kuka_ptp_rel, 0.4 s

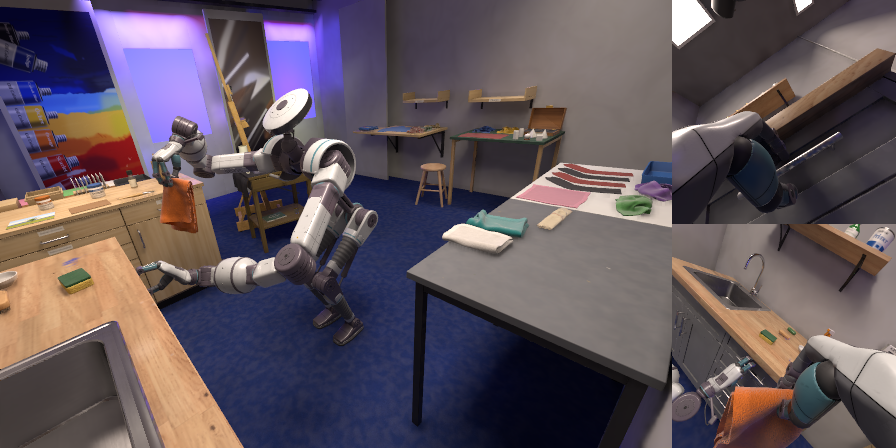R joints 115 56 -45 126 72 -88 42, 666 -178 1101, 17 7 -98, 92 35 19, 3, tips 15 39 153, 31 60 154, 7 65 155. L joints 93 28 -89 91 -60 -76 112, 909 8 797, 98 2 -21, -21 0 -98, 41, tips 22 -28 153, 30 -88 155, 6 -89 154. Torso joints 281. Base. Camera 935 1226 1407, -57 -71 -41, -75 65 -8

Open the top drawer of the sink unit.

R: GRIP(0.2)
L: GRIP(27.9)
L: SET_thumb({thumb_x 0.2, thumb_y -4.9, thumb_z 0.1})
L: SET_index({index_x 0.0, index_y 6.5, index_z 0.0})
L: SET_middle({middle_x 0.0, middle_y 5.2, middle_z 0.0})
